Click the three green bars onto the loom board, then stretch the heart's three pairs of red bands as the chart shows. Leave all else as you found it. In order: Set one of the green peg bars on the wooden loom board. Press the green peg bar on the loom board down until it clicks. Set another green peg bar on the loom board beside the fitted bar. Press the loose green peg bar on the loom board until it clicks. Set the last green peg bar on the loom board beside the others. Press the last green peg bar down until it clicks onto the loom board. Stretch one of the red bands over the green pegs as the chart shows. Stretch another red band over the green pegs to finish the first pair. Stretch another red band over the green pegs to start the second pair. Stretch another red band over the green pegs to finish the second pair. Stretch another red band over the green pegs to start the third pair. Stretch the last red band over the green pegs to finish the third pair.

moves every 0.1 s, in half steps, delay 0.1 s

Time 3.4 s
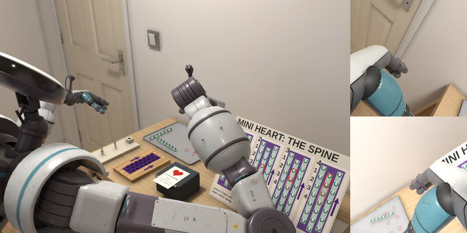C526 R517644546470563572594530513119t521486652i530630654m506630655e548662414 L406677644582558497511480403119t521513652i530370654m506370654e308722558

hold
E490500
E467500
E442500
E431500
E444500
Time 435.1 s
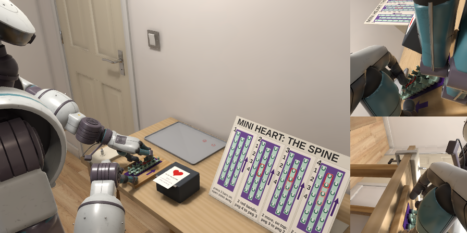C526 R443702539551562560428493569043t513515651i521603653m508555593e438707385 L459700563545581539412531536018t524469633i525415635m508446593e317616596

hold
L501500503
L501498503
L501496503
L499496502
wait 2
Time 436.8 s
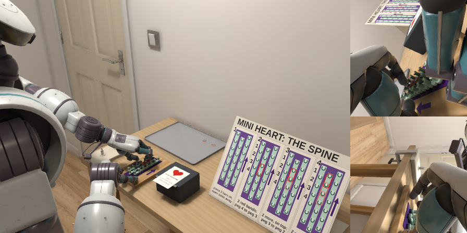C526 R443702539551562560428493569043t513515651i521603653m508555593e437707385 L459699563545581539412531536018t524469633i525415635m508446593e316615596

Ri505495501 L501476498497500503500t500495500i500504501
L504480499489498509500t500492500i501507501
L508490503482496515500t500490500i501510501
Rt512500501 L511496506476494519500t500501499i500501499
L511496506474494521500t501497498i501505497m500500498
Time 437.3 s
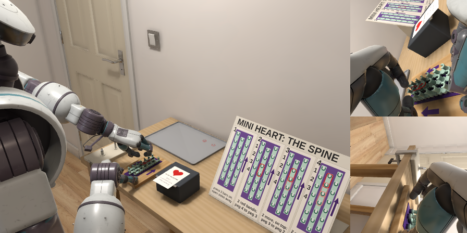C526 R443702539551562560428493569043t513515651i521603653m508555593e437707385 L459695563537587532409527532005t524460634i526423636m508446593e317612597

L511496504474494521500t500504500i500503500m500500501
Ri505495501 L509496503474494521500t500499501m500500501
L511496504474494521500t499498501i500502501
L513498505474494521500t500496500e533480514
L511500504474494521500t500495500
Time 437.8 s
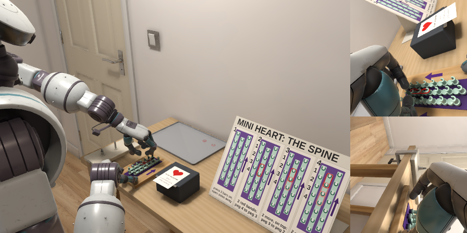C526 R443702539551562560428493569043t513515651i521603653m508555593e438707385 L461694562518598512403515521004t524461633i527426635m508446593e324608600

L511502506476494521500t501495497i501506497m500500498
L509508505480496516500t499500500i500501500m500499500
L508512503486496510500t500500499i500501500m500500501
L504510501494498506500t500501502i500497502m500500501
Lt500500501i500498501
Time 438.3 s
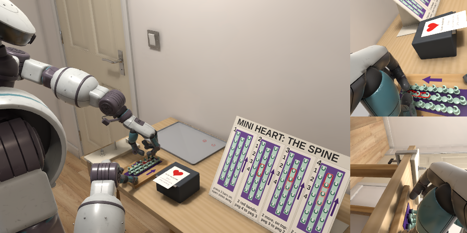C526 R443702539551562560428493569043t513515651i521603653m508555593e438707385 L462695562503600495401504515000t524457632i527428635m508446593e331606602

hold
hold
L511508504498514499500
L521512505499530497500
L525514507499536497500
L524514504499534497500
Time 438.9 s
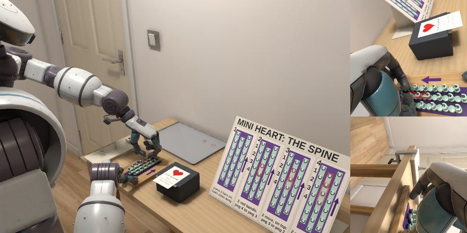C526 R443702539551562560428493569043t513515651i521603653m508555593e438707385 L464696562503600494404504526001t524457633i527426636m508446593e335606603

L513508505498520499500e524498504
L505504504
hold
hold
L501502503
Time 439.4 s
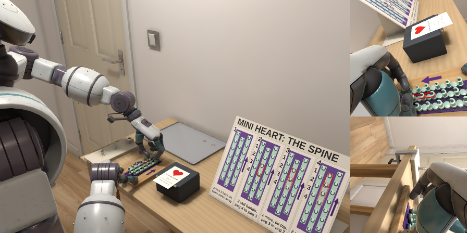C526 R443702539551562560428493569043t513515651i521603653m508555593e438707385 L467698563502600493409505541001t524457633i527426636m508446593e340606604

hold
L501506503500502500500
L499508502
L499512502
L501512503
L501510503
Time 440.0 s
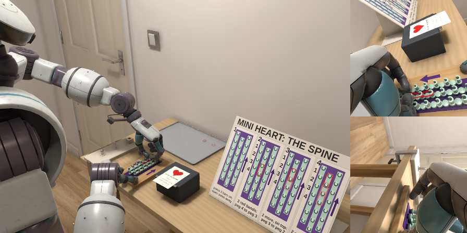C526 R443702539551562560428493569043t513515651i521603653m508555593e438707385 L467699563502600493409505542001t524457633i527426636m508446593e340606604

L501502503
hold
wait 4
L501504503497500497500i499500500
Ri505496500 L501504503496498492500
L501504504
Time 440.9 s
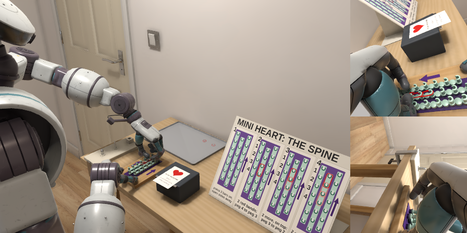C526 R443702539551562560428493569043t513515651i521603653m508555593e438707385 L467700562503600492409506542001t524457633i527426636m508446593e340606604

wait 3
Ri505495501
L502504501
hold
Rt512500501
Lt500499500
hold
hold
Ri505495501 Lt501500500i500504500
Li501505500
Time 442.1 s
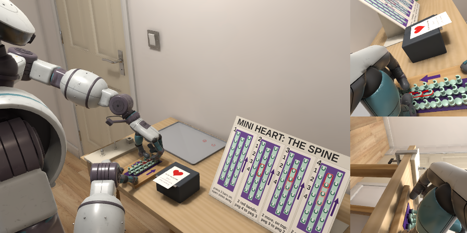C526 R443702539551562560428493569043t513515651i521603653m508555593e437707385 L467700562506599492409509541001t524457633i527427635m508446593e338607604

Li501505500
Li500505500
Lt500498499i500501499
Rt513501501 Lt501492497i501505497m500500497
Lt502486494i502510493m500501496
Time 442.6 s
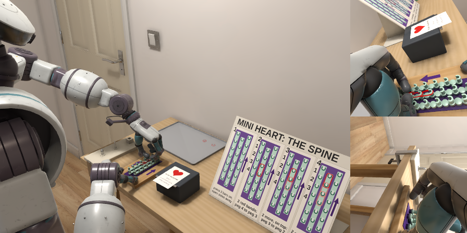C526 R443702539551562560428493569043t513515651i521603653m508555593e438707385 L467700562506599492409509541000t524457633i528433635m508446593e338607604

Lt503482491i503513491m500500496
L504502499498500499500t502483491i502511494m500500496
Ri505496501 Lt502483491m500500496
Li502511494m500500496
Lt503481491i502512493m500500496
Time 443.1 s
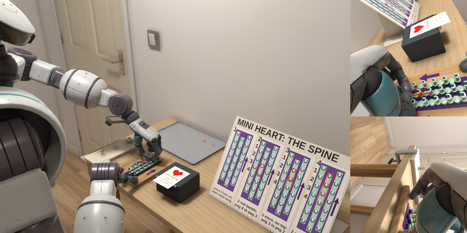C526 R443702539551562560428493569043t513515651i521603653m508555593e438707385 L466700563506599491409509541000t524453632i529439633m509446586e338607604

Rt512501501 Lm500500496
L506500500i502513492m500500496
L504500501t504480490
Ri505497500 L504500501m500499498
L504498501i503514491m500499498
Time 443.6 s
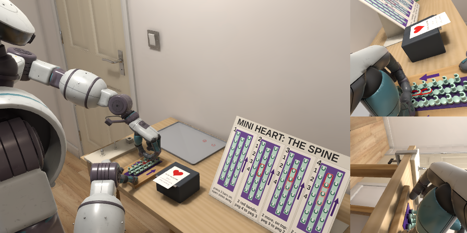C526 R443702539551562560428493569043t513515651i521603653m508555593e438707385 L466700563506599491409509541000t523452633i529439634m509446580e337607603

Rt512501501 L506496500m500499498
L509494499t504480490m500499499
Lt504481490i503515490
L503500503
hold
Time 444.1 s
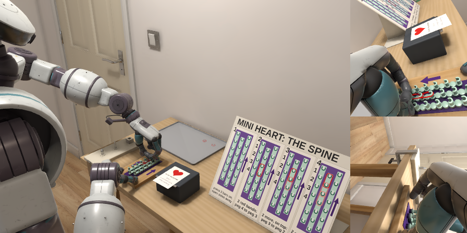C526 R443702538551562560428493569043t513516651i521604653m508555593e437707385 L467699562506599491409509541000t523451633i528438635m509444578e338607604

Lt502495498i500501499m500501503
Lm500501505
Ri505495501 Lt502494497i501502498m500501503
Lt502490495i501506496m500499497
L501502504t502493496i501504497m500500496
Lt501497498i500500499m500500497
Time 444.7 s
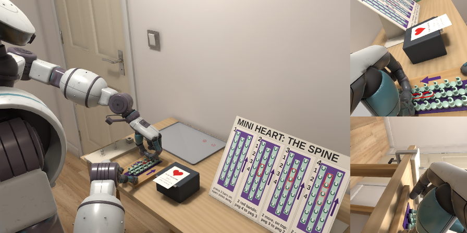C526 R443702539551562560428493569043t513515651i521603653m508555593e437707385 L467699562506599491409509541000t523451633i529436635m509445581e338606604

Lt501499499i500499500m500499499
Lt501500499i500499500m500500502
Lm500500504
Lm500501505
L498502499502498507500t501500499i500498500m500501505
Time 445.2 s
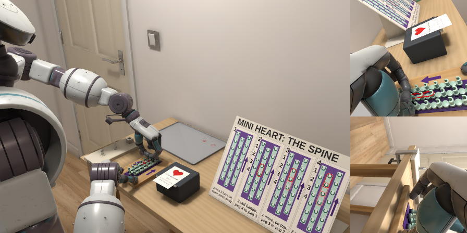C526 R443702539551562560428493569043t513515651i521603653m508555593e437707385 L467698563506599491409509541000t523451633i529434634m509445581e338606604

L497502497505496510500t501503500i500495501m500500507
L500500500504496508500t500504500i499494501m500500508
Lm500500507
Rt511500502 L501502503t500501500
Li499500500
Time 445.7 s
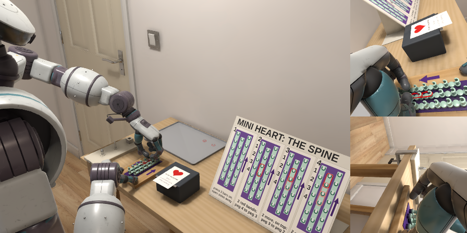C526 R443702539551562560428493569043t513515651i521603653m508555593e437707385 L466698562501600494408503539000t523455633i528428635m509446592e339606604

hold
Rt511500501 Li500501500
Li500501500
Lt500499500
hold
Lt500496500i500504500
hold
Rt511499500 Lt500496500i500504500
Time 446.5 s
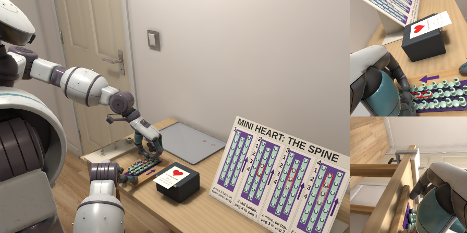C526 R443702538551562559428493569043t513516652i521603653m508555593e437707385 L466698562501600494408504539000t524453633i527430635m509446593e339606604

Lt500500501i500500499
Lt501497499i501504498m500500499
Lt502491495i502510494m500500496
Lt503485491i503515491
Lt502489494i502511494m500500496
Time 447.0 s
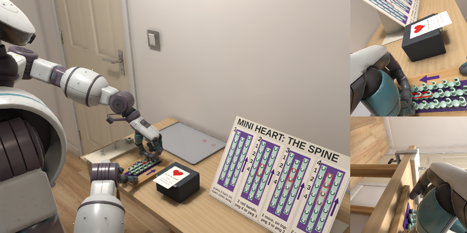C526 R443702539551562560428493569043t513515651i521603653m508555593e438707385 L466698562501600494408503539000t524450632i528434634m509446591e339606604

Rt510500501 Lt501494496i501505497m500500496
Lt500499499i500501500m500500496
Lt500502500i500498501m500500496
L499504502498498493500i500498501m500500496
L499504502496498488500
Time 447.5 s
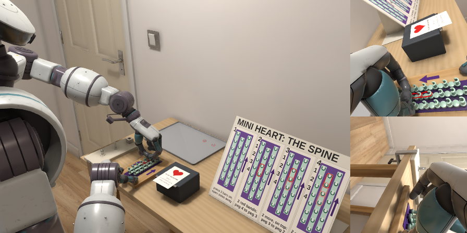C526 R443702539551562560428493569043t513515651i521603653m508555593e438707385 L466698562501600494408504539000t524451632i528434635m509445585e339606604

L499504502497500490500t501497498i501502498m500500501
Lt502491495i502509495
Lt503485491i503514491m500499500
Rt511501502 Lt502487493i502512493m500500496
Lt501491496i501508496
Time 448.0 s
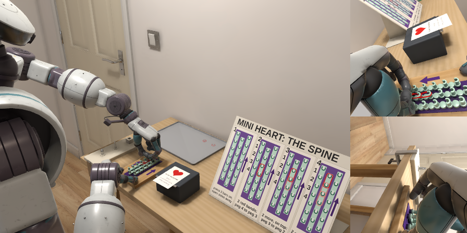C526 R443702539551562560428493569043t513515651i521603653m508555593e438707385 L466698562508599492408510538000t524450631i529435634m509445584e336606603

Lt501497499i501502499m500500497
Lt500502501i500498501m500499497
Lt500504501i500496501
L501502503m500500501
Lt501499499i501501499m500501505
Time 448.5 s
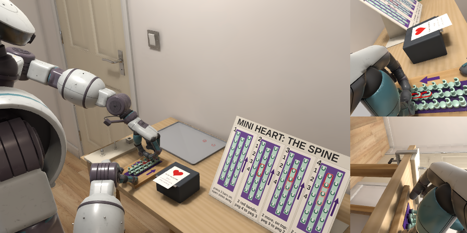C526 R443702538551562560428493569043t513516652i521603653m508555593e437707385 L466698562507599492408510538000t524451632i528433634m509444578e336606603

Rt511500500 Lt502491495i502509495m500501505
Lt503484492i503515491m500500502
Lm500499499
L501504504498498499500t502492496i502508496m500500496
L500506506t501496498i502504498m500500497
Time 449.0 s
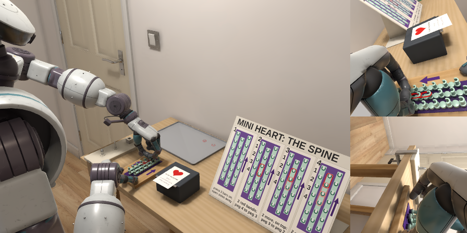C526 R443702539551562560428493569043t513515651i521603653m508555593e437707385 L466698562507599492408510538000t524449630i528435633m509445582e336606603

L499508504498500499500t501501500i501500500m500500497
L501508503t500505502i498496502m500499497
L501508503i498496502m500499500
L501506503i499497501m500500503
L501506503t501494497i501505497m500501506
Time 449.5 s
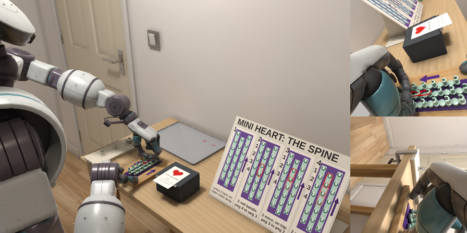C526 R443702539551562560428493569043t513515651i521603653m508555593e438707385 L466700562508599491408511538000t524453632i529432635m509444577e335607603

L501508503t501487494i502513493m500501504
Lt502484492i502515491m500500501
Lm500499498
Li500512494m500499497
Lt504489495i502511494
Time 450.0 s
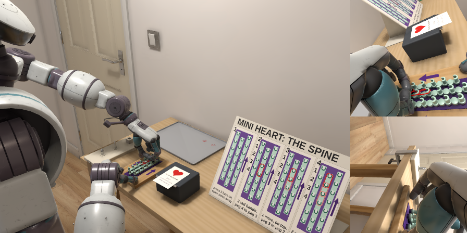C526 R443702539551562560428493569043t513515651i521603653m508555593e438707385 L466700562508599491408511538000t523448630i529436633m509445582e336607603

Rt511501502 Lt503492497i502508497m500499497
L503504503t503494498i501506498
Lt503492497i501508496m500500499
L504504501t503490496i501510495
Rt511500501 Lt504488494i503512493
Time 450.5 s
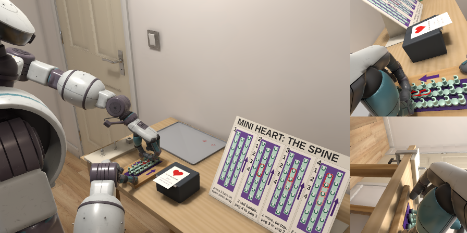C526 R443702538551562560428493569043t513516652i521603653m508555593e437707385 L466700562508599491408511538000t523449631i528436634m509443578e336607603

Ri505496500 L503504503t504486493i503513492
L503502503t504485493i503514492
L503500503
L503496503
L501494503t504484492i503515491
L502494501
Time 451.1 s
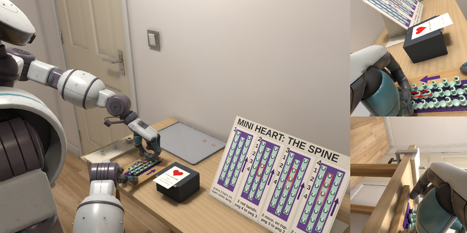C526 R443702539552562559428493569043t513516652i521603653m508555593e437707385 L466699562508599491408511538000t522449632i528436635m509444578e336607603

Ri505495501 Lt504489495i502510494m500501504
Rt511499500 Lt503499499i500501498m500501507
L501502503t502506501i499494501m500502510
Lt501507501i499493501m500500508
Rt510499501 Lm500500507
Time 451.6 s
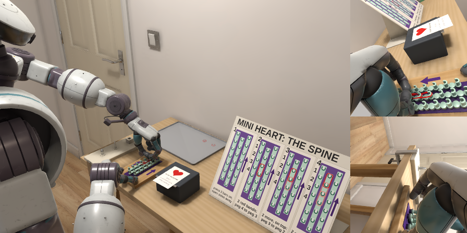C526 R443702539551562560428493569043t513515651i521603653m508555593e437707385 L466698562508599491408511538000t524451632i528432635m509446587e336607603

Rt510500501 Lm500500505
Lt501500500
hold
hold
Lt500499500i500501499
Rt511500501
hold
Rt511500502
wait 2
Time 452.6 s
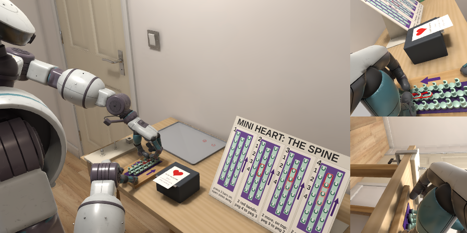C526 R443702539551562560428493569043t513515651i521603653m508555593e438707385 L466698562508599491408511538000t524454633i527429635m509446593e335607603

Rt511500501 L501504504499504502500
L501506504499508502500
L501506503
L501508503500502500500
L501506504
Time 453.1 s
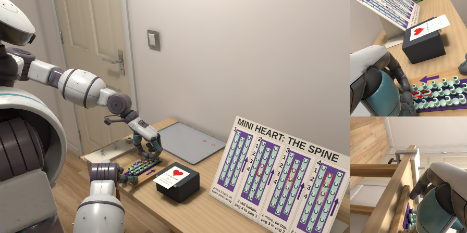C526 R443702539551562560428493569043t513515651i521603653m508555593e437707385 L466699562507599491409510541000t524454633i527429635m509446593e336607603

Ri505495501
hold
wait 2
Lt500503500i499497500
hold
hold
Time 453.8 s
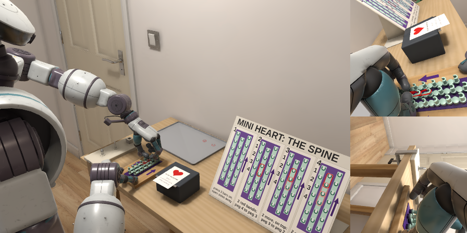C526 R443702539551562560428493569043t513515651i521603653m508555593e437707385 L466699562507599491409510541000t524454633i527429635m509446593e336607603

hold
Lt500497500i500503500
Lt501495498i501504498m500500499
Lt500499500i500501500m499500500
Rt511499501 Lt500499500i500501500
Lt500494498i501506498m500500498
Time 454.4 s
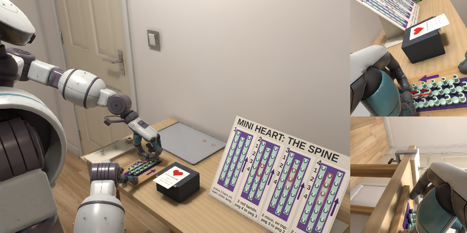C526 R443702539551562560428493569043t513515651i521603653m508555593e437707385 L466699562507599491409510541000t525454632i527429634m508446593e336607603

Lt500501501i500500501m501500500
Lt500498499i500502499
Lt499503502i499498502m500500501
Ri505496500 Li500499501
Lt500502501
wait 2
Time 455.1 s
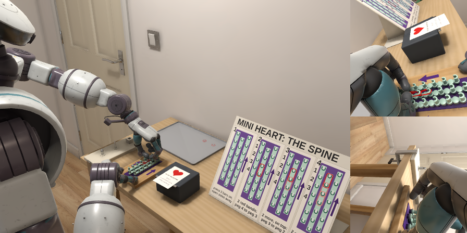C526 R443702539551562560428493569043t513515651i521603653m508555593e437707385 L466699562507599491409510541000t524454633i527430635m509446592e336607603

hold
L500504500
hold
L501504503
hold
Ri505496501
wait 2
L503502503500512500500e508496503
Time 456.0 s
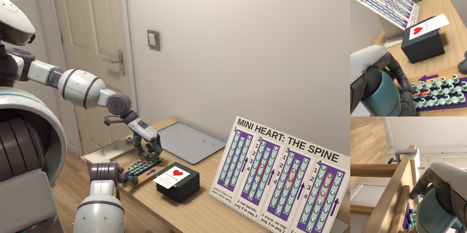C526 R443702539551562560428493569043t513515651i521603653m508555593e437707385 L466699562507599491409510541000t524454633i527430635m509446592e336607603

Rt512499500 L503502503500522500500
L505502504500524500500
L504504501498520499500
L502504501
L501506503499504502500
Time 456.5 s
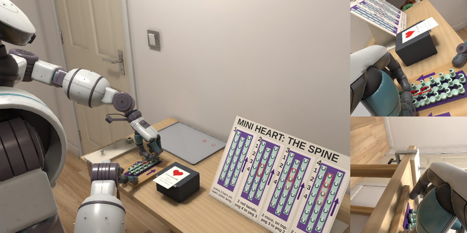C526 R443702539551562560428493569044t513515650i521603653m508555593e438707385 L466700562506599490418511556000t524454633i527430635m509446592e339608604

L501506503
Rt512500502 L501506503
L501506503
Rt512501502
Lt499501501
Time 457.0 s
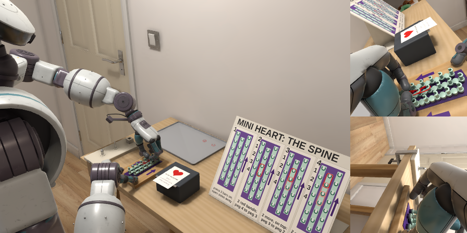C526 R443702539551562560428493569043t513515651i521603653m508555593e438707385 L466700562505599490418510557000t525453632i527430635m509446592e340608604

hold
Rt512500501
L501506503t499501502
L501508503t500500501i500502500
L501510503t500496501i500505500
Li500501500
hold
Lt500500499i500502499
Lt501498498i501506497m500500499
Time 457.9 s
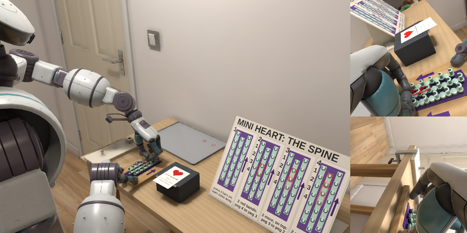C526 R443702539551562560428493569043t513515651i521603653m508555593e437707385 L466700562505599490418510557000t524452633i527430636m509446592e340608604

Lm500500498
Li501505498m500500497
hold
hold
Rt512499501
L501508503
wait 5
L501506503
hold
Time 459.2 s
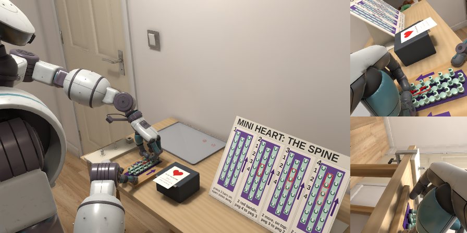C526 R443702539551562560428493569043t513515651i521603653m508555593e437707385 L466700562505599490418510557000t524453632i527431635m509446589e340609604

Lt500498500m500500499
L499504504
hold
hold
Ri504495501 Lt500498499i500503499
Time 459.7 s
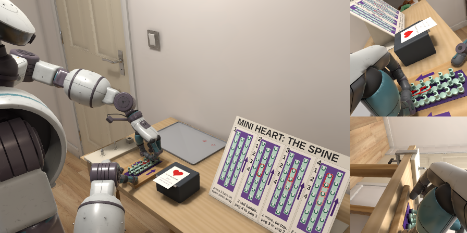C526 R443702539551562560428493569043t513515651i521603653m508555593e437707385 L466700562505599490418510557000t525450632i528433635m509446589e340609604

L501502503m500500499
Lt500497499i501504499
Rt512499500 Lt500496499i501504498m500500498
Ri505496500 Lt500496498i501505497
L503500503t501495498i501506497
Rt512500501 L501498503t501494498m500500499
L501496503t501494497
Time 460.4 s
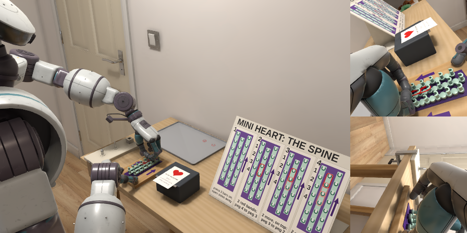C526 R443702539551562560427493568044t513515650i521603653m508555593e438707385 L466699562505599490418510557000t524450632i528434635m509446586e340608604

L501498503t501493497i501507496m500500499
Lt501493497i501508496m500500499
Lt501492496m500499498
Rt513501502 Lt501497499i501504498m500500496
Lt500501500i500500499m500500497
L502502501501504503500t500502500i500499500m500500499
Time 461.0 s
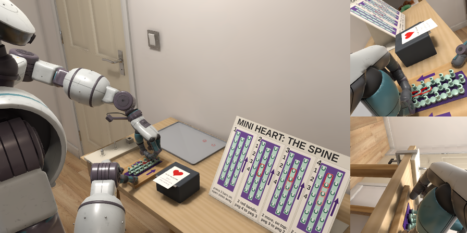C526 R443702539551562560428493569043t513515651i521603653m508555593e438707385 L466699562505599490418510557000t524450632i528435635m509445583e339608604

L504500499506508508500t500504500i500495500m500500505
L506500502508510509500t500506500i500492500m500500504
L508502503506510508500t500506501i499493500m500501509
L506502502502508505500m500500507
Ri506496501
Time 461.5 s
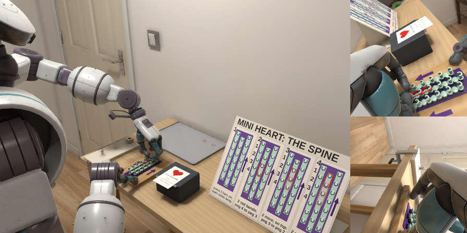C526 R443702539551562559428494569043t513515652i521603653m508555593e437707385 L467698562499600494422503563000t524457633i527426635m509446590e344608604

hold
Lt500498500
Lt500497500i500503500
Lt501495498i501504498m500500499
Lt500499500i500501500m499500500
Ri505495501 Lt500499499i500502499
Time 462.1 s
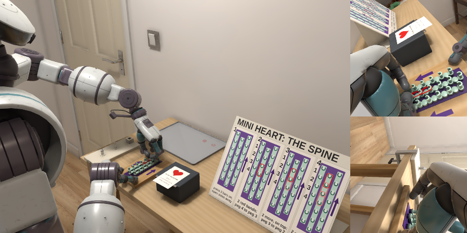C526 R443702539551562560428493569043t513516652i522603653m508555593e437707385 L467698562499600494423502564000t525454632i527429634m509446592e345608604

Lt501494498i501506498m500500498
Rt513500500 Lt500500501i500501501m500500501
Lt500498500i500502500m501500500
Lt499503502i499497502m500500502
Rt513500501
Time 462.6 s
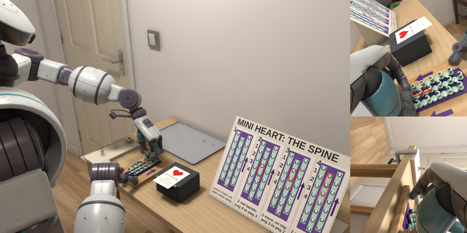C526 R443702539551562560427493569043t513515651i521603653m508555593e438707385 L467698562499600494423502564000t525452632i527431635m509446592e345608604

Ri505496501
Lt500501500
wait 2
L501504503
L499506504
Rt513501501i505496500 L499508504
L501508504
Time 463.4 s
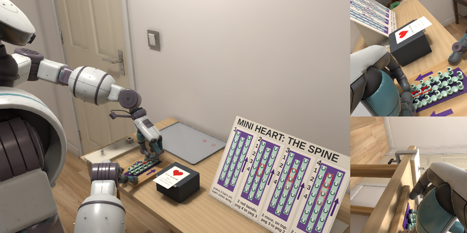C526 R443702539551562560427493568043t513515651i521603654m508555593e438707385 L466699562499600494423502564000t524454633i527429636m508446593e345608604

L501508503
Rt513501502
L501506503
hold
hold
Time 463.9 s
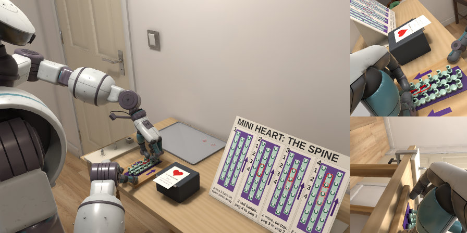C526 R443702539551562560428493569043t513515651i521603653m508555593e437707385 L466700562499600494423502564000t524454633i527429636m508446593e345608604

hold
L503500503
hold
L504500501
L504502499
Rt512500501 L502504501
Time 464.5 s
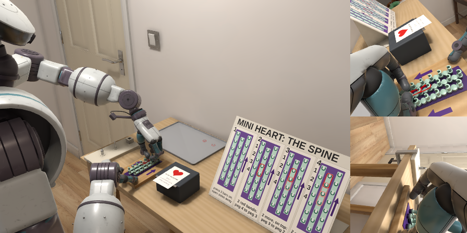C526 R443702539551562559428494569043t513516652i521603653m508555593e437707385 L466700562499600494423503564000t524454633i527429636m508446593e345608604

Rt512500500 L501506503
L501506503
hold
Rt512500501
L501506503
